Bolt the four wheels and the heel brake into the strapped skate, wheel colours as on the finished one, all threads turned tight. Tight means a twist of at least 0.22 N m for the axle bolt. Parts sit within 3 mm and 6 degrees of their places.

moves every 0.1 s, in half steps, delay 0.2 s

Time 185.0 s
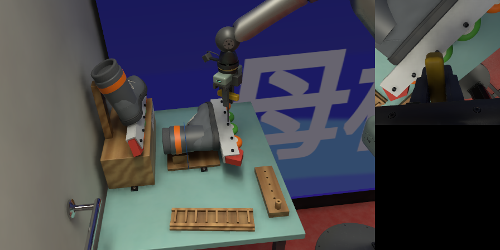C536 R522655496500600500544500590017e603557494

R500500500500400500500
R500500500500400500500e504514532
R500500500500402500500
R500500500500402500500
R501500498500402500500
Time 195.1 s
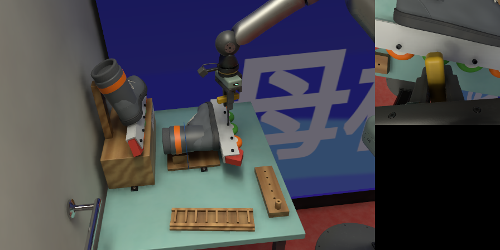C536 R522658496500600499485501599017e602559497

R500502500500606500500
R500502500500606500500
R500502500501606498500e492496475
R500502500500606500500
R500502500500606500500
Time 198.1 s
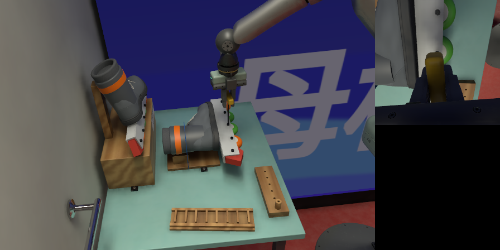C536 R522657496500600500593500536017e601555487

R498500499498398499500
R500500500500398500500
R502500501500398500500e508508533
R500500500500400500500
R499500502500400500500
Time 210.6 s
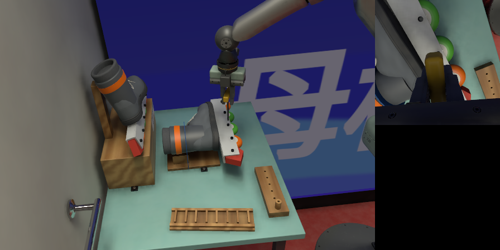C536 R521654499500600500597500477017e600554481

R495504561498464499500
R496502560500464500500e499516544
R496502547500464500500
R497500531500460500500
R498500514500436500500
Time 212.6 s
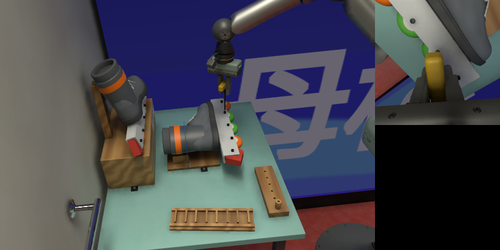C536 R520655516500600500405500531017e605566512

R502506501500428500500
R500512500500454500500
R498512499500478500500
R498512499
R500508500
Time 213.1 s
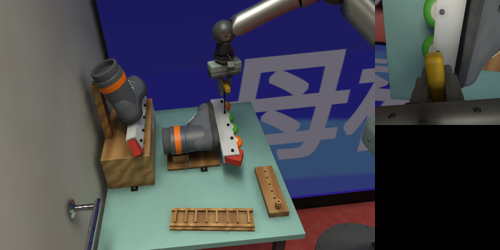C536 R520657516500600500404500473017e606570517

R500504500500500500500
R500502500
hold
R500502500500508500500
R500502500500546500500
R500502500500586500500
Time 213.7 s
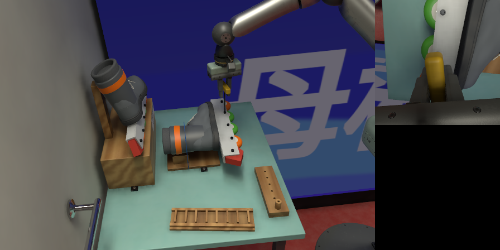C536 R520658516500600500403500475017e606570517

R500502500500602500500
R500502500500606500500
R500502500500606500500e492486475
R500502500500606500500
R500502500500606500500
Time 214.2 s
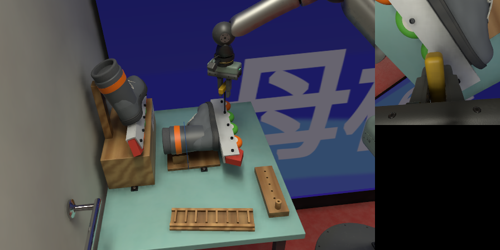C536 R520658516500600500422500563017e604565510

R498502499501606498500
R498502499501606498500
R500502500500606500500e493490478
R500502500500606500500
R500502500500606500500
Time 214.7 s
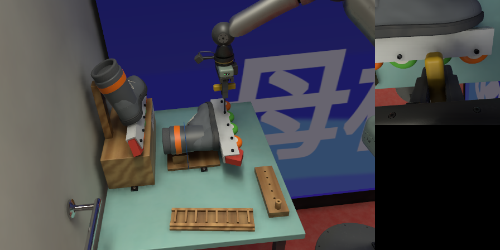C536 R520658516500600500513500599017e602562502

R500502500500606500500
R500502500500606500500
R498502499501606498500
R500502500501606498500e492498475
R500502500502606501500
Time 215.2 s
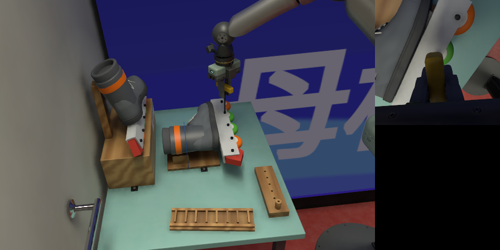C536 R520658516500600500591500541017e599560494

R499502502500606500500
R500502500501606498500
R500502500501606498500
R502502501502604501500
R502502501500606500500e490500478
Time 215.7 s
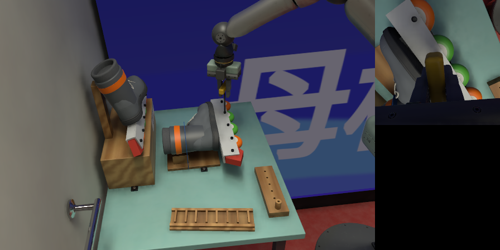C536 R520658516500600500582500443017e596560486

R500502500501606498500
R500502500501598498500
R500502500501560498500
R502502501500520500500
hold
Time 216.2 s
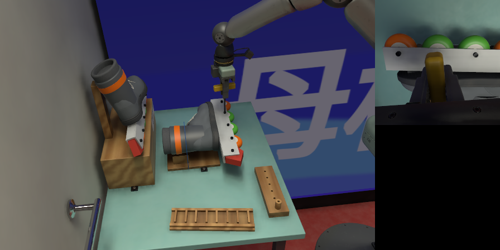C536 R520658516500600500510500401017e593560480

hold
R500494500501492498500
R500488500501478498500
R500488500501446498500
R500496500500414500500
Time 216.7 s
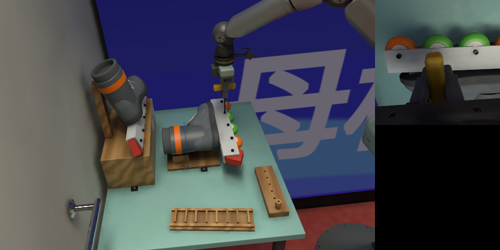C536 R520657516500600500516500401017e594559480

R498500499500400500500e512498532
R501500498500398500500
R500498500498398499500
R500500500498398499500
R500502500500400500500
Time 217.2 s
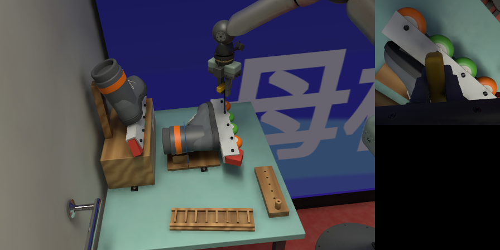C536 R520656515500600500588500453017e597559487

R502500501499400502500
R500498500500398500500
R500500500500398500500
R500500500498398499500e509506532
R502500501498398499500
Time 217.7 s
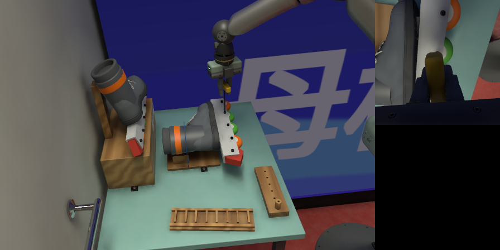C536 R520656515500600500589500547017e600559494

R500500500500398500500
R498500499500398500500
R500500500500400500500e511510530
R500500500500400500500
R500500500500398500500
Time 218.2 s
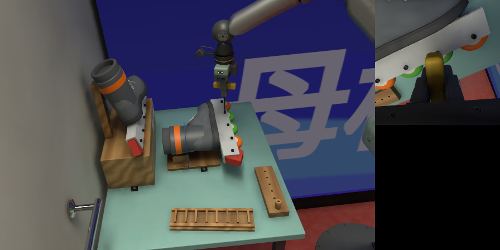C536 R520656516500600500511500599017e602561502

R500500500500398500500
R500500500500398500500
R500500500500398500500
R500500500500398500500e508518533
R499500502498398499500
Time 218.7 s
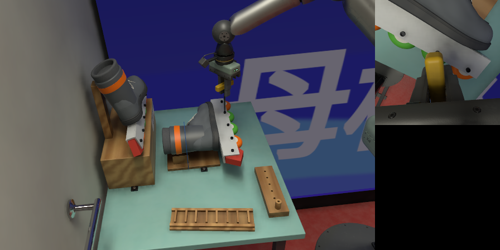C536 R520656516500600500423500564017e604564509

R500500500500400500500
R500500500499398502500
R500500500500398500500
R500502500500404500500
R498502499500426500500
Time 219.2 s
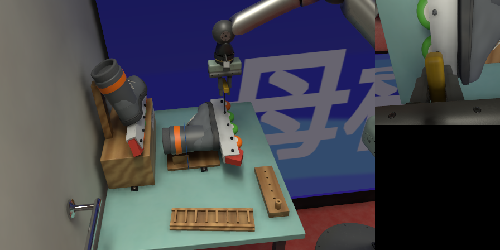C536 R520656516500600500404500472017e606569517

R500502500500454500500e503516518
R500506500500478500500
R500512500
hold
R502504501500500500500
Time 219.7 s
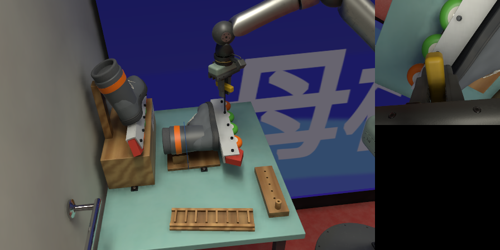C536 R520658516500600500422500437017e607573520

R502502501
hold
R502502501500508500500
R502502501500546500500
R500502500501586498500
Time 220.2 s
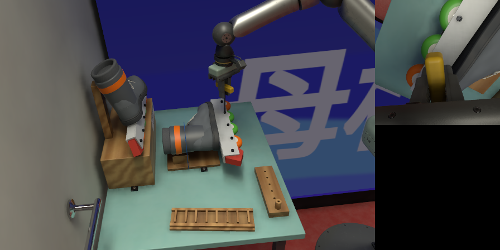C536 R520658516499600500421499439017e607572521

R501502498501602498500
R500502500501606498500
R500502500500606500500
R500502500500606500500e491486477
R500502500500606500500
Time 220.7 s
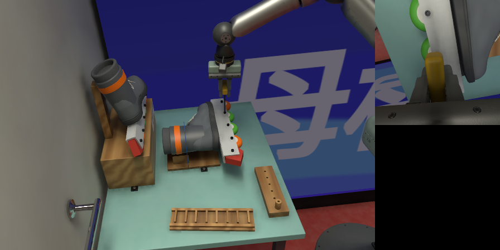C536 R520658516500600500404500527017e605567513

R500502500500606500500
R498502499501604498500
R500502500500604500500
R500502500500606500500
R500502500500606500500e491492477
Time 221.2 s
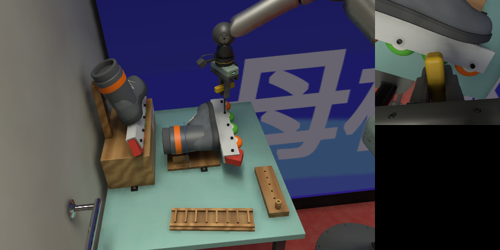C536 R520658516500600500472500596017e603563505

R500502500500606500500
R500502500500606500500
R498502499501606498500
R498502499501606498500
R500502500500606500500
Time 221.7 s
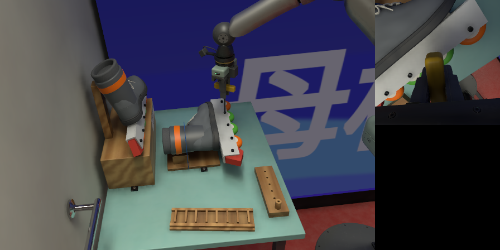C536 R520658516500600500567500574017e600561497

R500502500500606500500e493498478
R500502500500606500500
R502502501500606500500
R500502500501606498500
R500502500501606498500
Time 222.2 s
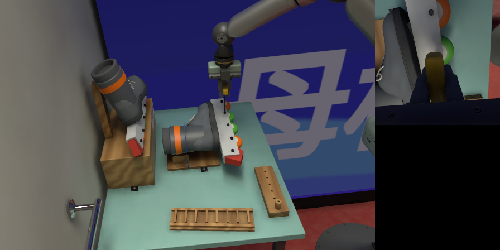C536 R520658516500600499598500481017e597560490

R500502500501606498500
R502502501500606500500e490502478
R500502500501604498500
R500502500501598498500
R500502500501560498500
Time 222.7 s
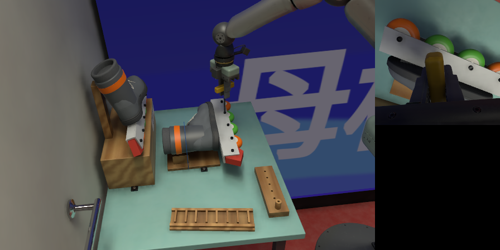C536 R520658516500600499536500407017e594560482

R502502501500520500500
hold
hold
R500494500501492498500
R500488500501478498500
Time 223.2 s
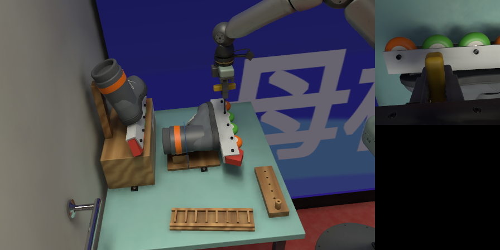C536 R520658516499600500509500400017e594560480

R502488501500446500500
R500496500500414500500
R500500500500400500500
R498500499500398500500e512498532
R500500500500398500500
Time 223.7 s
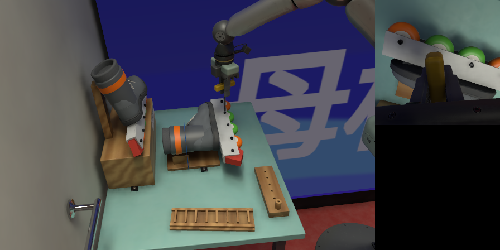C536 R520657516500600500564500423017e596559483

R500500500498398499500
R498500499498398499500
R500500500500400500500
R500500500500400500500
R501498498500398500500
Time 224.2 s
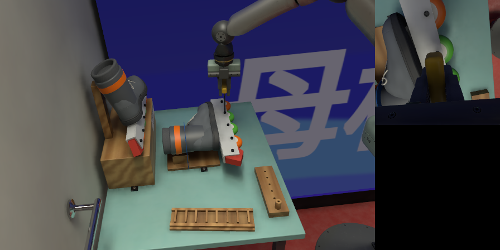C536 R520657516500600500600500510017e598559491

R501500498500398500500e512504532
R500500500498398499500
R500500503498398499500
R502500501499398502500
R500500500500398500500
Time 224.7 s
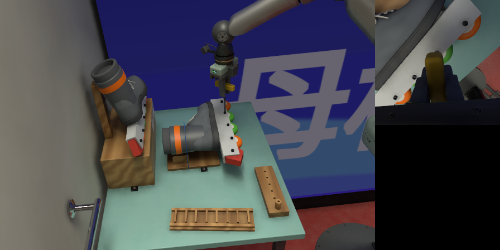C536 R520657516501600500547500588017e601561499

R500500500500400500500
R498500499500400500500
R502500501500398500500e509512532
R500500500500398500500
R500500500500398500500
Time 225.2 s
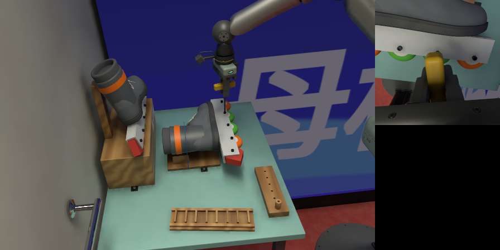C536 R520656516500600500453500588017e603563506

R500500500500398500500
R500500500500398500500
R500500500500398500500e508520533
R500500500500398500500
R499500502500400500500
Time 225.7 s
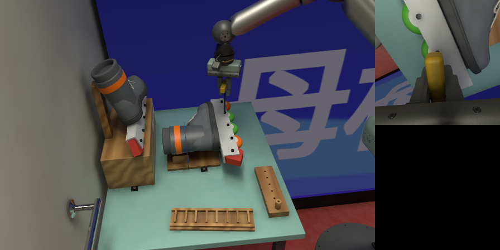C536 R520656515500600500401500510017e606567514

R498500499498404499500
R500502500500426500500
R499504502500454500500
R500506500500478500500
R500512500500492500500
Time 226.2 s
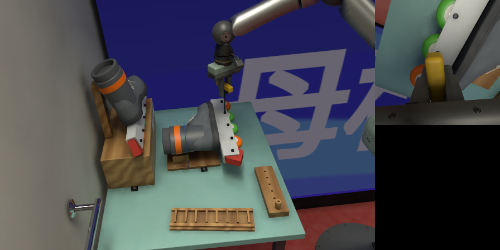C536 R520657516500600500421500439017e607571519

hold
hold
hold
R500502500500546500500
R500502500500592500500
R502502501500606500500e494482476
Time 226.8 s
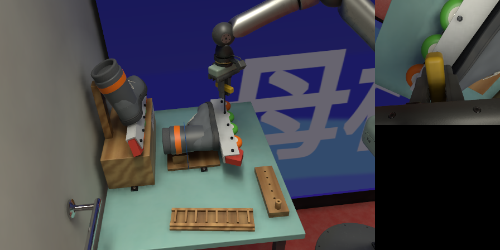C536 R520658516500600500420500440017e606571519

R503502500500606500500
R501502498500606500500
R500502497501604498500
R500502500500604497500e488490474
R500502500498606499500
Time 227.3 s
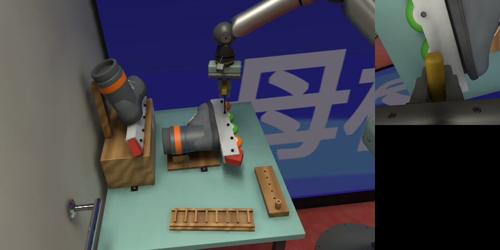C536 R520658516499600500407499536017e604566511

R500502500500606500500
R498502499501606498500
R498502499501606498500
R500502500500606500500e494492476
R500502500502606501500
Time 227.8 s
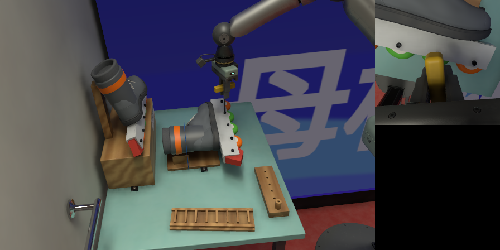C536 R520658516500600500481500598017e601562503

R500502500500606500500
R500502500500606500500
R500502500500606500500
R500502500500606500500
R500502500501606498500e490496478
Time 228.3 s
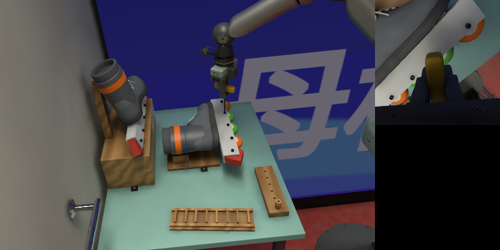C536 R520658516500600500574500567017e599560495

R500502500501606498500
R500502500500606500500
R500502500500606500500
R500502500501606498500
R500502500501606498500
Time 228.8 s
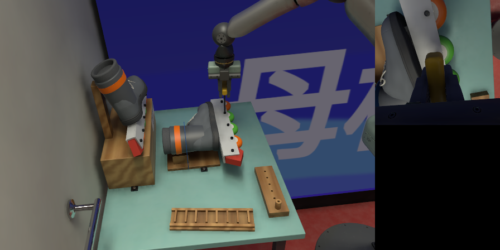C536 R520658516500600500596500472017e596559488

R502502501500604500500
R502502501500604500500
R500502500501598498500e490506478
R500502500501562498500
hold
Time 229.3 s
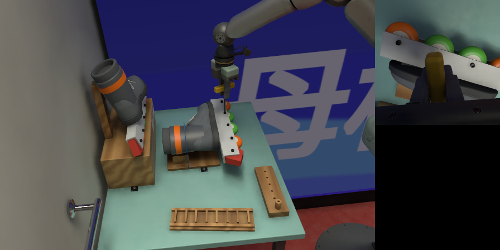C536 R520658516499600499528500404017e594560480

hold
R500502500501500498500
hold
hold
R502494501500492500500
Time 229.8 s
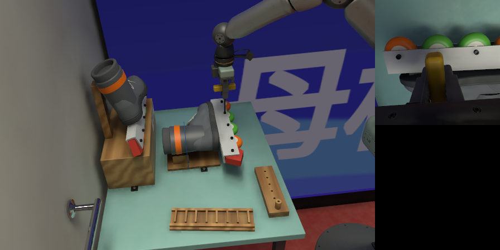C536 R520658516500600500510500400017e593560480

R502488501500478500500
R502488501500444500500
R500496500500412500500
R498500499500398500500
R498500499500394500500
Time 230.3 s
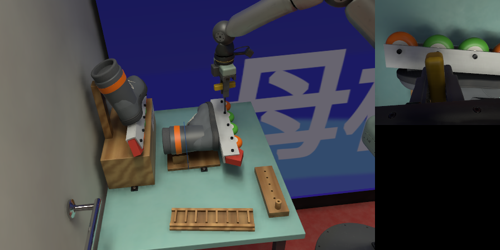C536 R520657516500600500540500408017e595559482

R500500500500394500500
R499500502498396499500e511500533
R500500500498396499500
R500500500500396500500
R501500498500394500500
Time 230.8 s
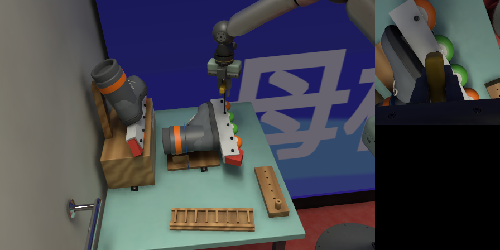C536 R520657516500600500599500485017e598559490

R501498498500394500500
R500500500500396500500
R500500500500396500500e511508533
R500500500500394500500
R502500501500394500500
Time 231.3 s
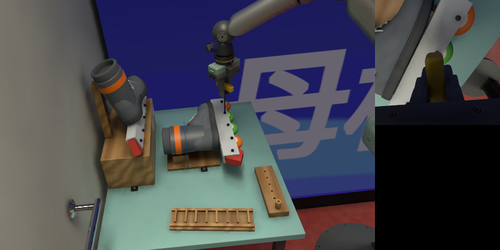C536 R520657515500600500565500576017e600560497

R501500498500396500500
R499500502498396499500
R499500502498396499500
R500500500500396500500e509514532
R500500500500394500500
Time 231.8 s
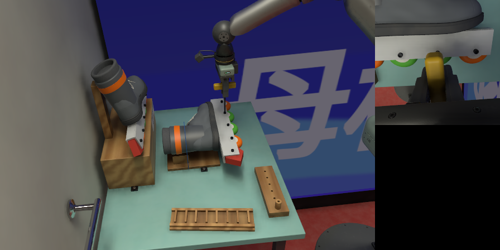C536 R520657516501600500470500596017e603563505

R500500500500398500500
R500502500499424502500
R500502500500454500500
R500508500500478500500
R500512500
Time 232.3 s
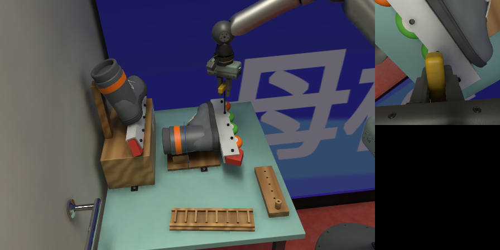C536 R520657516500600500408500540017e605566511

R500508500
hold
R500502500
hold
R500502500500508500500
R500502500500544500500
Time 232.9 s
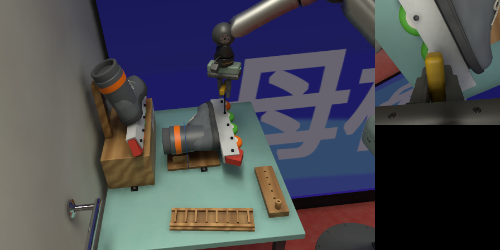C536 R520658516500600500406500535017e604566512

R500502500500584500500
R500502500500600500500e492488475
R498502499501604498500
R500502500500604500500
R500502500500604500500
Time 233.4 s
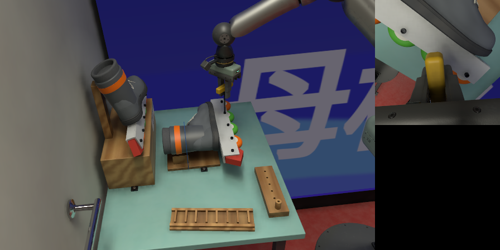C536 R520658516500600500445500583017e603564506

R500502500500604500500
R498502499501602498500e491494477
R498502499501604498500
R500502500500604500500
R500502500502604501500
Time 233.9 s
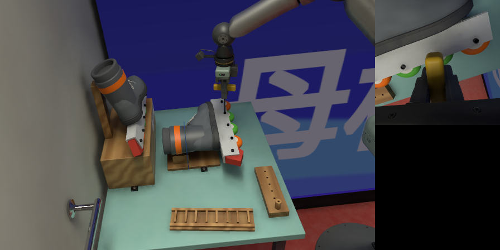C536 R520658516500600500540500592017e600561498

R501502498502604501500
R500502500500604500500
R500502500500604500500
R498502499501604498500e490500478
R500502500501598498500
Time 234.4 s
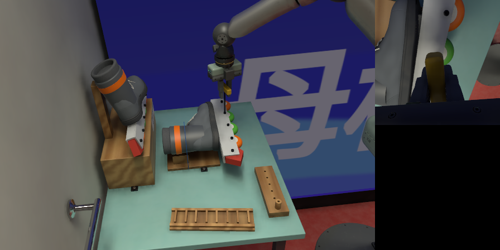C536 R520658516500600500599500515017e597560490

R500502500500574500500
R500502500500550500500
R500502500500538500500
R500502500500536500500
R502502501500538500500
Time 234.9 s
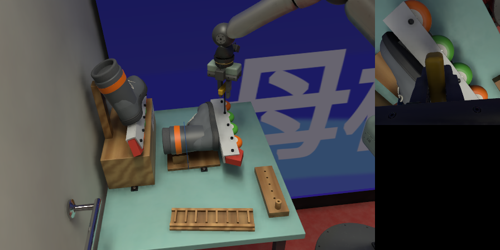C536 R520659515500600500585500447017e596560486

R502502501500536500500
R502502501500522500500
hold
hold
R500502500501494498500
